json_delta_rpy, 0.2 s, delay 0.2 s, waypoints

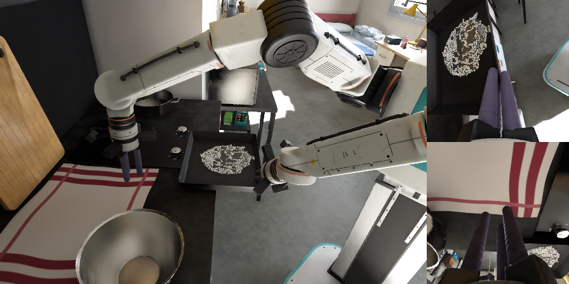R 645 -575 78, 3 3 -100, 4 -100 -3, 30. L 322 -364 20, -31 -60 -73, -67 69 -28, 9. Camera 856 -11 570, -56 -60 -56, -74 67 3

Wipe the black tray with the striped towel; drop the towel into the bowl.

{"right": {"position": {"x": 91.8, "y": 9.2, "z": -28.0}, "rotation": {"roll": -0.8, "pitch": 0.6, "yaw": -1.0}}, "left": {"position": {"x": 0.7, "y": -0.6, "z": 1.5}, "rotation": {"roll": -0.2, "pitch": -0.2, "yaw": 0.0}, "grip": 0.00}}
